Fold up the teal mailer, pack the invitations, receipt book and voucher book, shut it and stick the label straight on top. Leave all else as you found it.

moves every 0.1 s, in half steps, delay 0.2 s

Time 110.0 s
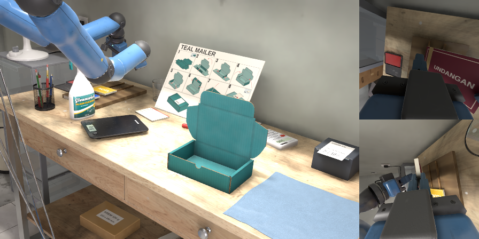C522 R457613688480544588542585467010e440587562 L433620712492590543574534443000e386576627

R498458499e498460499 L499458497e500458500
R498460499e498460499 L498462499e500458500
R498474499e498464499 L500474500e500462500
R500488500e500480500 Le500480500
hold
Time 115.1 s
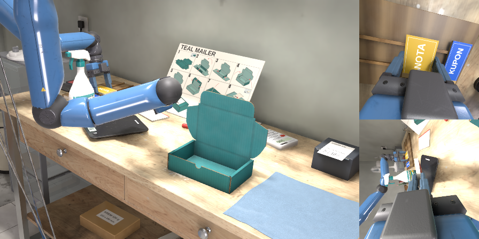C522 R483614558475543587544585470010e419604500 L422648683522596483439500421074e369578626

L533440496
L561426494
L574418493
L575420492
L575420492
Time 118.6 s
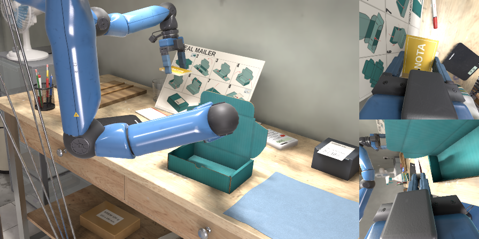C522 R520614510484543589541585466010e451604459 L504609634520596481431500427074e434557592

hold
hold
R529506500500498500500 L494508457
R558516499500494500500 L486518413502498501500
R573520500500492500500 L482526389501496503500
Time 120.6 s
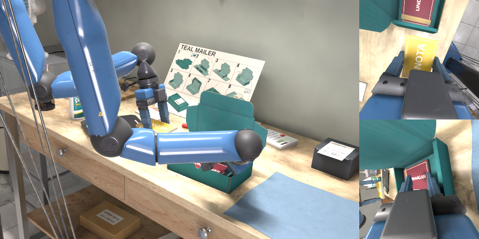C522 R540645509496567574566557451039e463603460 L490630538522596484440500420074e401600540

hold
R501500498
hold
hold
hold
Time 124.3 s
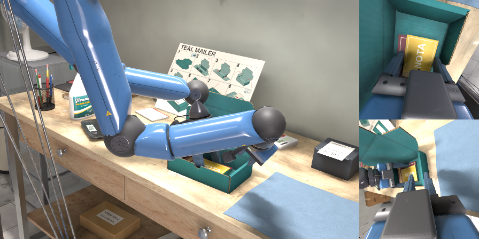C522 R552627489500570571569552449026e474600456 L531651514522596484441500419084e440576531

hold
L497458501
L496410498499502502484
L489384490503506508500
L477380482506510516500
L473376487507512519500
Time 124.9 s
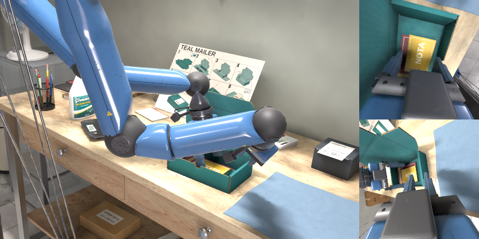C522 R553627489500570571569552449026e474600456 L530638514521596483440499420084e438578531

L474376499506518514500
L477378516504526502500
L479382534502534492500
L487396560500544478500
L494412581495550464500
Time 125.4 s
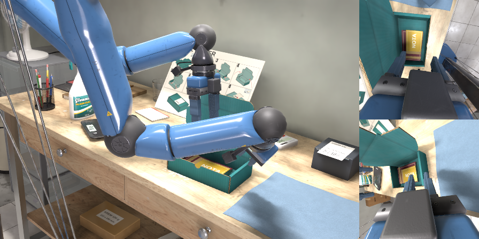C522 R553627488500570571569552449026e474600456 L524605514511598486427499432068e442574531

L491436598486544464500
L487456609475532473500
L483478614461518484500
L481492613452506495500
L479500614453500500500
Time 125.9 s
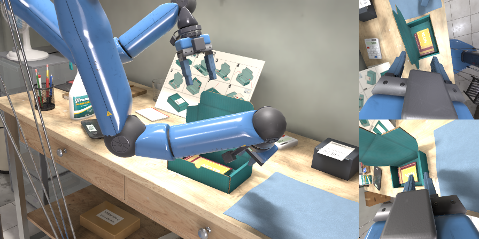C522 R552627489500570571569552449026e474600456 L521587538530589466409515461068e437578551

L479502614458496500500
L478506616465496499500
L475512617472496498500
L471518615479498497500
L468522613486498498500
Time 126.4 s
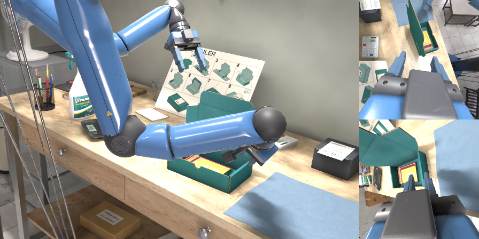C522 R553627489500570571569552449026e474600456 L515588570531569434410500457068e432575573

L462526612492496498500
L455528612496494498500
L448530608502494501500
L440532607506494505500
L433532603510496507500
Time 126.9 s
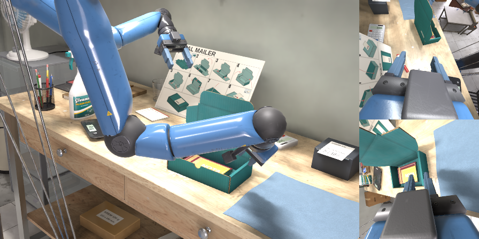C522 R553627489500570571569552449026e474600456 L505595601535560428411497454068e426567590

L428530599511496510500
L421528595514498513500
L414528592515498514500
L407526586515498516500
L404524580512500517500
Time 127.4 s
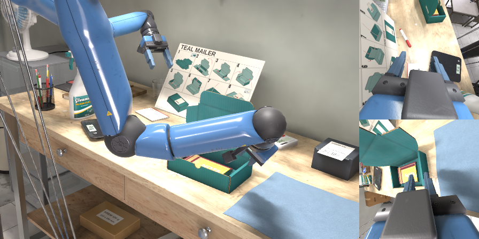C522 R553627489500570571569552449026e474600456 L485603629532570436413494451068e419559603

L398524573511498514500
L396524568508496511500
L394528560505492509500
L392528555503488504500
L393536548501482498500
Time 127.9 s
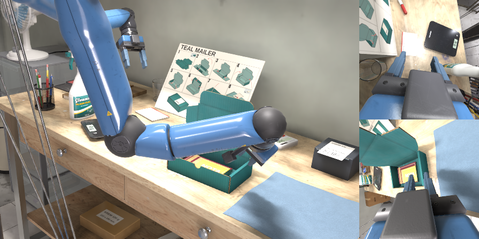C522 R553627489500570571569552449026e474600456 L458610650525579443416488447068e408554612

L396540541499478493500
L398546533498470486500
L398552527502464483500
L400562519508464488500
L405570512517470502500
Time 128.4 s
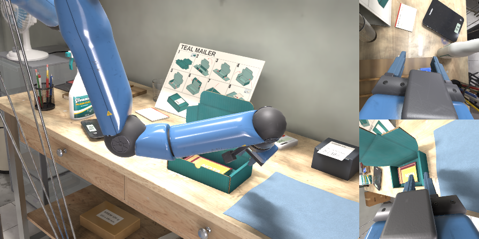C522 R553627489500570571569552449026e474600456 L429622662542576450429493430068e387563613

L426564507528488525500
L448552502533504542500
L476528499523506531500
L496508500509504513500
hold
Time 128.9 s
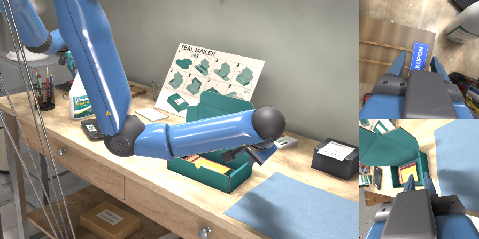C522 R552627489500570571569551449026e474600456 L408638664535590474440500420068e381580599

hold
L497528501
L497552501
L499550502
L501534503
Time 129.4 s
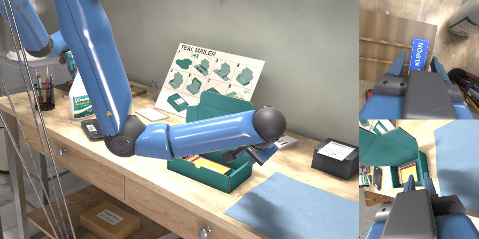C522 R552627489500570571569552449026e474600456 L408642664532591475439500421068e381579600

L500518500
hold
hold
L500500500500500500472
L500500500
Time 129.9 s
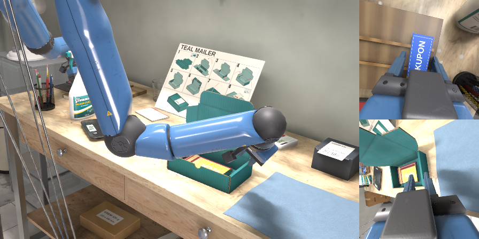C522 R553627489500570571569552449026e474600456 L408649664532591475439500421068e381578601

hold
hold
hold
hold
hold
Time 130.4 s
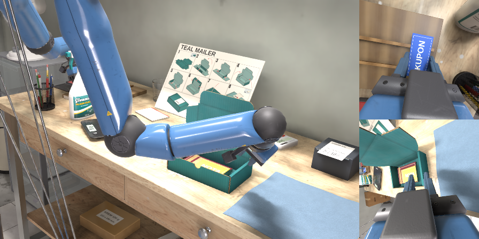C522 R553627489500570571569552449026e474600456 L408649664532591475439500421049e381577601

hold
L500482500
L504462500497500496500
L519446502487506485500
L533436505476510471500
L549428504476518480500
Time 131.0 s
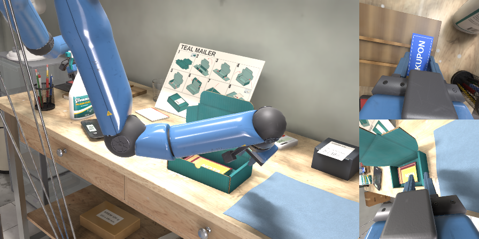C522 R553627489500570571569552449026e474600456 L409643664534590473438500421049e381576603

L564430495487530500500
L578440486499536521500
L586454477507536537500
L589468467511532543500
L588478460511526541500
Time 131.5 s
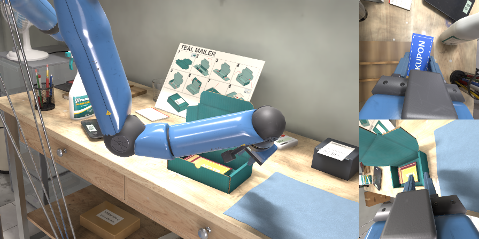C522 R552627489500570571569551449026e474600456 L425626663525585454422490439049e395560613

L584490454513520537500
L582498449514516536500
L582506440514512527500
L581512432511508514500
L578520424503502499500
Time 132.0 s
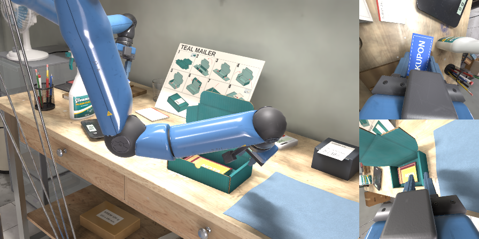C522 R553627489500570571569551449026e474600456 L449623651483592464418467453049e419559603

L575522418494498484500
L570524409486496469500
L565520402481494460500
L557512401486496464500
L548506399496500476500
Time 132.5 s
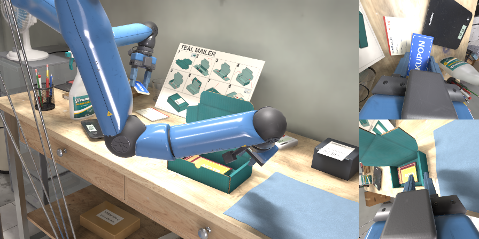C522 R553627489500570571569552449026e474600456 L470628628494592462415475454049e420573589

L544506399510502489500
L540506399524502501500
L535506399525498503500
L531506398517492497500
L526506395506490492500
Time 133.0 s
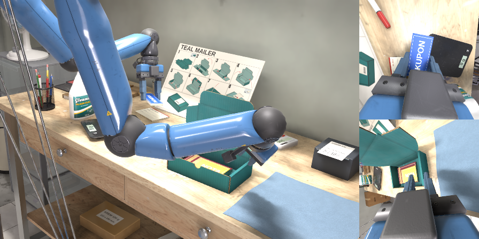C522 R553627489500570571569552449026e474600456 L483630601506595470412491454049e417588568

L523506391494488488500
L521506391488486488500
L521504388486486489500
L519504387487488489500
L518504389491488491500
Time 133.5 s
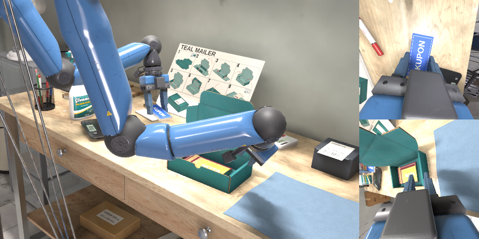C522 R552627489500570571569552449026e474600456 L490632571516594472417498444049e409596553

L518506389495490493500
L519506391498492495500
L513506422500494496500
L506502465
hold
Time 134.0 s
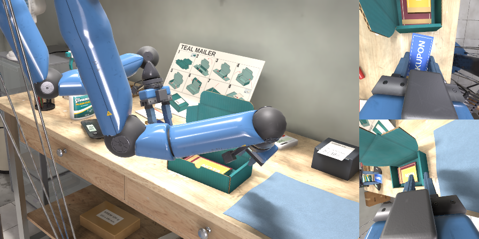C522 R553627489500570571569552449026e474600456 L495634541526592469423500436049e403599543

hold
hold
hold
hold
B498497501
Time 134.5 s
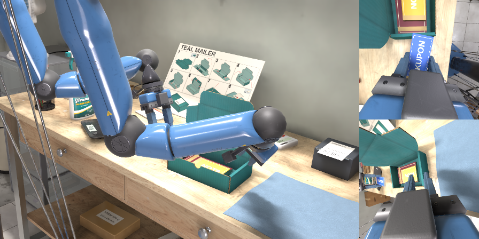C522 R553627489500570571569552449026e474600456 L495634539526591469423500436049e403599543

B496492503
B493486506
B490481509
B487476511
B485472513
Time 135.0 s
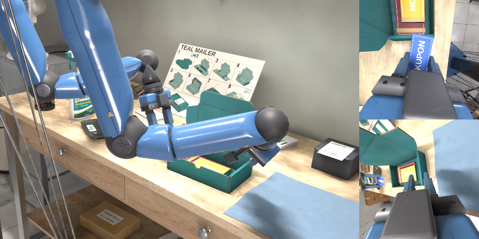C522 R554627486499570571570551450026e476600451 L495634536527591469425500434049e404599537

B484468514
B482465516
B481463517
B479460518
B478458519
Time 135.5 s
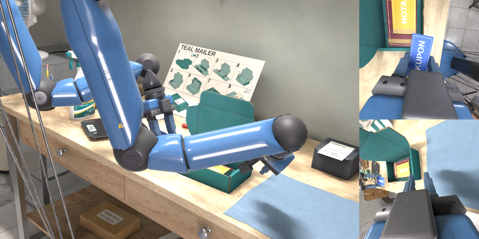C522 R559627475495570571573552454026e484600436 L498634521529591471428500430049e406599518

B478457520
B478458520
B479458519
L499500502 B479459518
B480461518
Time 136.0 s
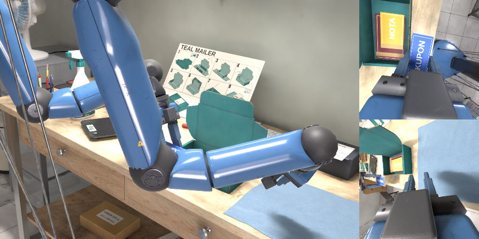C522 R567627462490570571576552460026e495600418 L503634503531591473434500425049e411599494

B481464517
B483467515
B484470514
B486474512
B489479510
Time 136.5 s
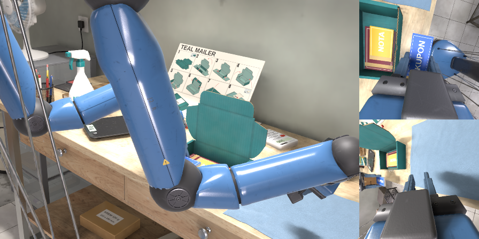C522 R574627451485570570578552465026e505600403 L507634489532591475439500421049e417599473

B492484507
B494489505
B497495503
hold
hold
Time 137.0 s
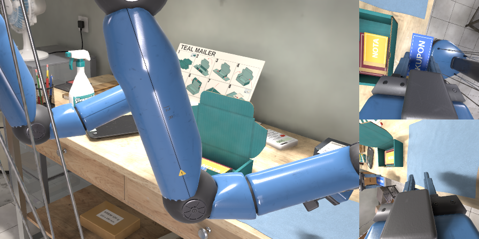C522 R578627447483570570579552467026e509600397 L510634483533591476441500420049e419599465

hold
hold
hold
L533496525504494497500
L563494553506490492500
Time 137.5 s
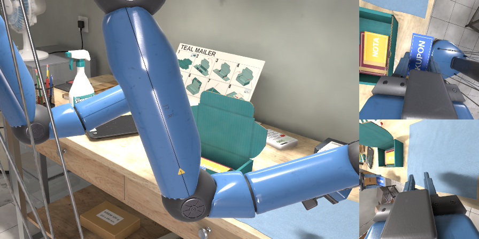C522 R577627448483570569579552467026e509600397 L509634483533591476441500420049e419599466

L572492568503490488500
L568494570501492489500
L563496572503498493500
L557504572505506498500
L537524566498510508500
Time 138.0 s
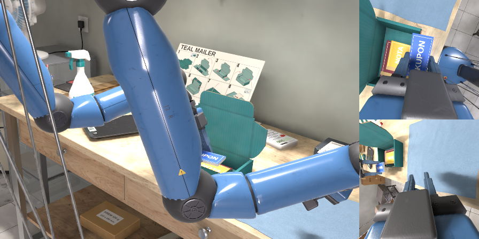C522 R577627448483570569579552467026e509600397 L527633500541589481446507416049e433592475

L513538555492512516500
L501528534494508513500
hold
hold
hold
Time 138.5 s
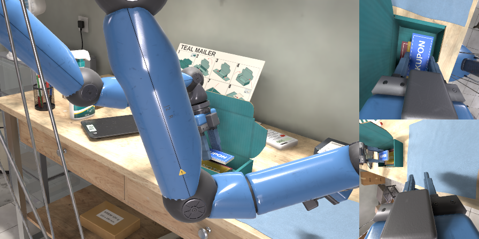C522 R578627448483570569579552467026e509600397 L532639512532591475440500420049e445581485

hold
hold
hold
L499500502
hold
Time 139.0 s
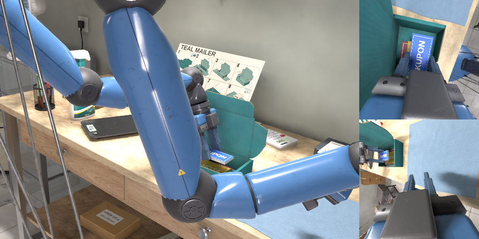C522 R577627448483570569579552467026e509600397 L532639512532591476440500420049e445581485

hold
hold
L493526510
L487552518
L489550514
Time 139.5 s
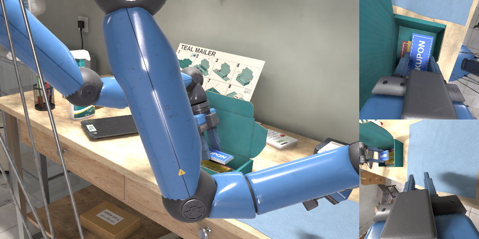C522 R577627447483570569579552467026e509600397 L531641513532592476440500420049e445581485

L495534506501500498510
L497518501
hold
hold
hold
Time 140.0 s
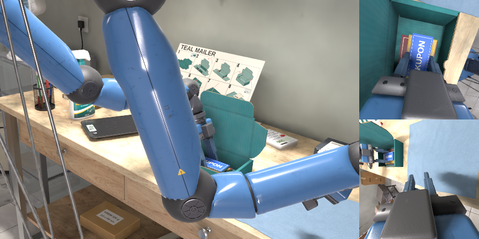C522 R577626447484570569579552467026e509600397 L530648515533591476440501420059e445580487

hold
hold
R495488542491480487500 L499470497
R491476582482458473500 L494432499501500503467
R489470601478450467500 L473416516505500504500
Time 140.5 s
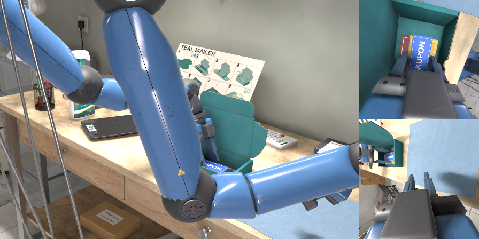C522 R577626451482572567583548470026e510600399 L530646514533591475440500420059e444581486

R487470600480450468500 L446422530508502506500
R486468600482450469500 L434424537512502508500
R487470596482450469500 L434424541515502510500
R490472586482450469500 L440426551520502514500
R491476578483450470500 L448430562522500519500
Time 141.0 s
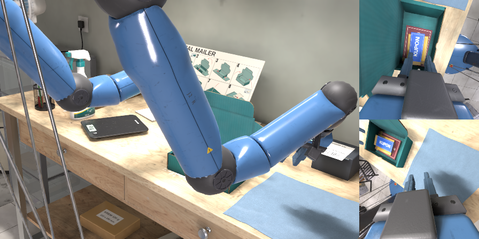C522 R574618478481589541598517508026e520593416 L517625522528595484439505421026e438586486

R491480569483448470500 L466434575522498519500
R489482559483448470500 L488442585522498519500
R486482557485448471500 L521462586520494518500
R483480563485448471500 L546480575518494518500
R479478572485448471500 L536492541513496511500
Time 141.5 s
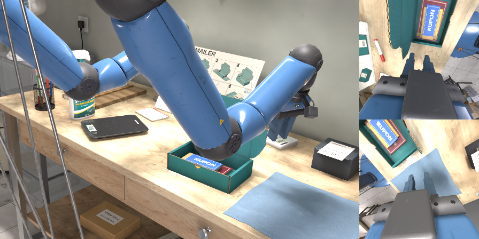C522 R571612497493598519584496554026e522585433 L512609543511599504439510421026e445576494

R476478573486450473500 L514496511
R480486546490470484500
R490492515496490494500 L498498499
hold
hold
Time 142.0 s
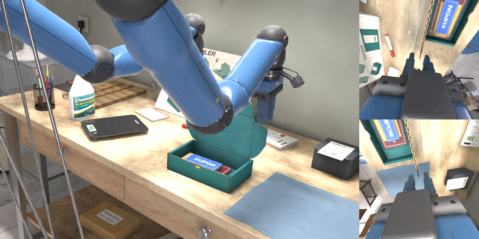C522 R566608511507599508559489580026e519579445 L516608548507599509440511421026e450569496

hold
hold
R499500502
R499500502
R499500502
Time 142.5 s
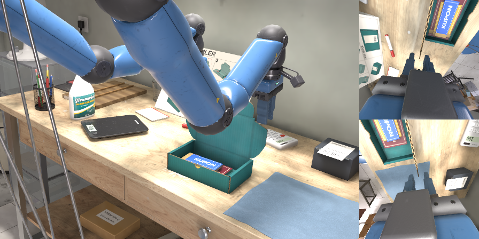C522 R567608511506599509560489580026e519579445 L517608548507599509440511421026e450570496

hold
hold
R498520499496500503500 L500520500494500504500
R496538500492500507500 L497540501490500506500
R495540497489500508500 L496540498489500508500
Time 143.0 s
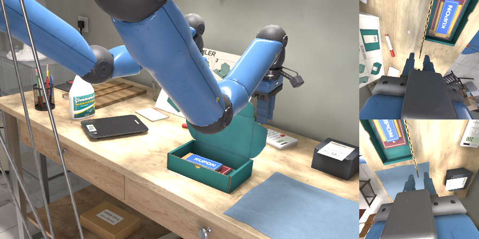C522 R566610511506600508560490580026e519579445 L517610548506600508440509420026e451569497

R495530496489500508474 L497530496489500508474
R497516496 L497516496
hold
hold
hold
